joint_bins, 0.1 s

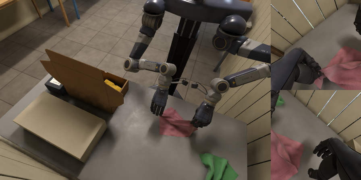R joints 10 38 -62 104 4 -93 52, 471 21 886, 7 4 -100, 99 11 7, 43, tips 14 17 124, 22 76 126, 4 75 126, -13 76 122, -27 78 110. L joints 62 95 -114 118 39 -46 81, 472 209 891, 7 -7 -100, -100 3 -7, 0, tips 16 -38 124, 21 -51 126, 4 -52 125, -12 -47 121, -27 -49 110. Torso joints 549. Base. Camera 918 31 1642, -55 -21 -81, -40 91 4

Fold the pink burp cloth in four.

126 129 125 124 128 129 132 112 128 128 128 128 128 128 128 128 128 128 128 128 128 128 128 129 128 125 126 129 131 126 0 128 128 128 128 128 128 128 128 128 128 128 128 128 128 128 128 128 128 128
